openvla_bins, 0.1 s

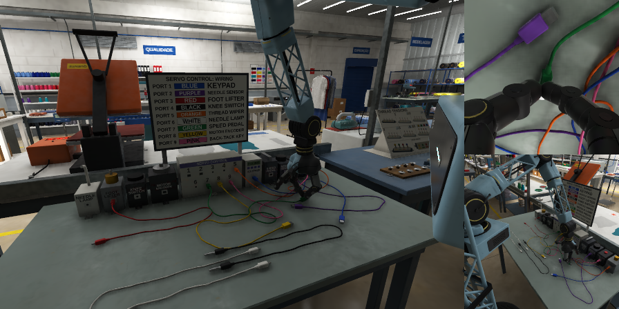R 285 151 884, 13 91 40, -68 -21 70, 0, tips 0 -12 175, 30 111 168, 0 8 177, -30 110 168. Camera 451, -1 -95 -30

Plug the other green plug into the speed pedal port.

128 128 128 128 128 128 0 128 128 128 128 128 128 128 128 128 128 128 128
